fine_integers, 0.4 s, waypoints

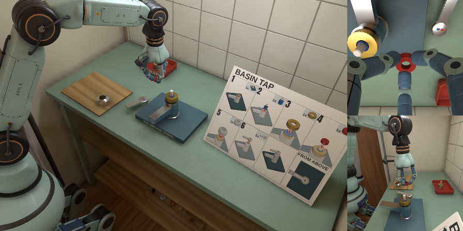R 479 -174 175, 1 0 -100, 49 87 0, 18, tips 0 -15 146, 14 9 146, -17 9 146. Base. Camera -186 -751 823, 58 43 -69, 60 -80 0
47936,-17361,17546,7945,30334,-16,1827,0,-1495,14589,1409,902,14575,-1736,938,14639,0,0,0

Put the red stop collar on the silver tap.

48028,-23801,17346,8125,30269,-111,370,0,-190,13901,-346,38,13576,231,-167,13505,-67,16,0
